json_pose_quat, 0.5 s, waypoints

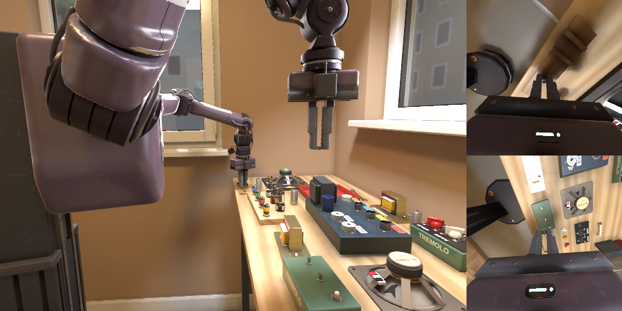R 405 -175 289, 0 0 -100, 90 -44 0, 9. L 506 510 29, -1 0 -100, 96 27 -1, 9. Base. Camera 120 -562 338, 30 94 -15, 95 -31 -2
{"right": {"position": [0.405, -0.175, 0.289], "rotation": [0.001, 0.847, 0.531, -0.002], "gripper": 0.009}, "left": {"position": [0.506, 0.510, 0.029], "rotation": [0.005, -0.605, -0.796, 0.001], "gripper": 0.009}, "base": [0.000, 0.000, 0.000]}

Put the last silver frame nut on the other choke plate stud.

{"right": {"position": [0.419, -0.116, 0.189], "rotation": [0.001, 0.758, 0.652, -0.001], "gripper": 0.007}, "left": {"position": [0.501, 0.452, 0.122], "rotation": [0.002, -0.617, -0.787, 0.000], "gripper": 0.007}}
